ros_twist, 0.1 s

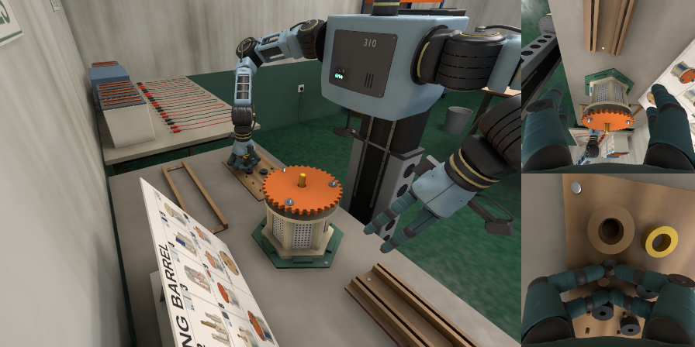R 328 -270 0, 1 0 -100, -99 -15 -1, 10, tips 19 -12 109, 19 15 108, -19 7 108, -19 -6 108. L 318 330 215, 7 -42 -91, 98 17 0, 112, tips 19 66 131, 19 -66 131, -19 -66 131, -19 66 131. Base. Camera 704 511 538, -42 -73 -54, -86 50 -1

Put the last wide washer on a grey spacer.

right_twist: {linear: {x: -0.005, y: 0.001, z: 0.051}, angular: {x: 0.00, y: 0.00, z: 0.00}}
right_gripper: {position: 0.000}
right_thumb: {thumb_x: 0.000, thumb_y: 0.000, thumb_z: 0.000}
right_index: {index_x: 0.000, index_y: 0.000, index_z: 0.000}
right_middle: {middle_x: 0.000, middle_y: 0.000, middle_z: 0.000}
right_ring: {ring_x: 0.000, ring_y: 0.000, ring_z: 0.000}
left_twist: {linear: {x: 0.000, y: 0.000, z: 0.000}, angular: {x: 0.00, y: 0.00, z: 0.00}}
left_gripper: {position: 0.112}
left_thumb: {thumb_x: 0.000, thumb_y: 0.000, thumb_z: 0.000}
left_index: {index_x: 0.000, index_y: 0.000, index_z: 0.000}
left_middle: {middle_x: 0.000, middle_y: 0.000, middle_z: 0.000}
left_ring: {ring_x: 0.000, ring_y: 0.000, ring_z: 0.000}
cmd_vel: {linear: {x: 0.000, y: 0.000}, angular: {z: 0.00}}
